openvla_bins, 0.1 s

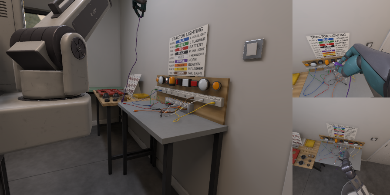R -34 -503 888, 5 65 76, 100 -3 -4, 0, tips 18 37 122, 16 58 122, 7 33 70, -8 29 65, -17 31 57. Base. Camera 1074, 2 -99 -17

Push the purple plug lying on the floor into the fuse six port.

144 129 123 127 141 132 0 128 126 130 128 130 130 128 128 128 128 128 128 128 128 128 128 128 128
